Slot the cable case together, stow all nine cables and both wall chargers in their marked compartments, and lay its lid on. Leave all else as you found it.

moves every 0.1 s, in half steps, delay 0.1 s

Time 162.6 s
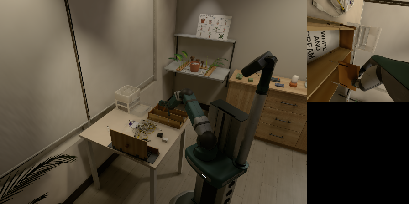C530 R529749680533552579410490543000t516538624i516553625m506544566e558662565

R500516500
R500520500
R501518502
R501514502
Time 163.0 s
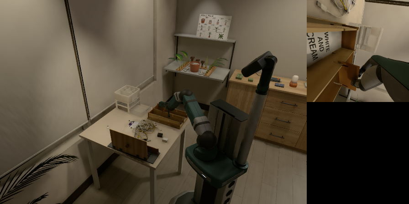C530 R529753680533552579410491544000t516538624i516553625m506544566e557665566

R503512503
R503510503
R501508502
R500506500
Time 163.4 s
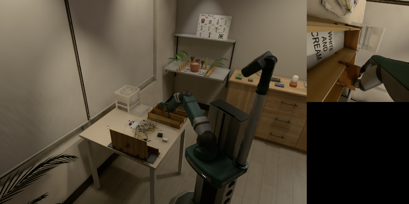C530 R529755681533552579411491544000t516538624i516553625m506544566e557667567

R497506497
R499508498
R501508502
R501508502
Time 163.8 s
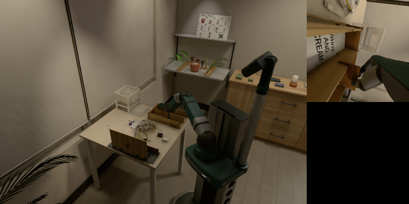C530 R529756681533552579411490544000t516538624i516553625m506544566e557667567

R500508497
R499508496
R500508500
Rt500506498i501495498
